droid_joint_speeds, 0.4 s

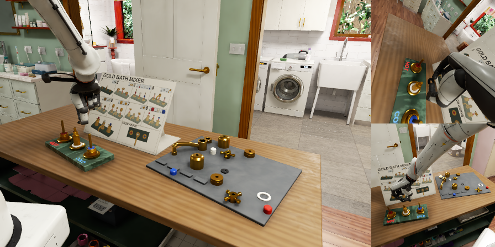R joints 0 21 113 51 26 -89, 655 88 118, 2 0 -100, 85 53 2, 7, tips 24 46 155, 25 85 156, 9 64 89, -14 61 79, -31 59 72. Torso joints 547. Base. Camera -191 -369 464, 93 6 -36, 8 -100 2

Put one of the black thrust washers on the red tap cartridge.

[-0.35, 0.17, -0.28, -0.31, -0.08, 0.56, 1.00, 0.000, 0.000, 0.000, 0.000, 0.000, 0.000, 0.000, 0.000, 0.000, 0.000, 0.000, 0.000, 0.000, 0.000, 0.000, 0.000, 0.000, 0.000, 0.000]
